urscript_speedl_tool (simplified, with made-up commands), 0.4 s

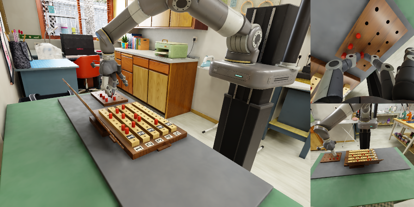R -220 298 874, 2 100 7, 30 -7 95, 6, tips 0 -16 175, 30 120 161, 0 13 177, -30 119 161. Camera 362, 2 37 93, 100 -6 0

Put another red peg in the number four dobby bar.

speedl(in_tool([-0.082, -0.046, -0.130, 0.00, 0.00, 0.00]), a=5)
rq_move(255)
set_thumb([0.000, 0.005, -0.004])
set_index([0.000, -0.024, 0.016])
set_middle([0.000, -0.006, -0.005])
set_ring([0.000, -0.025, 0.016])
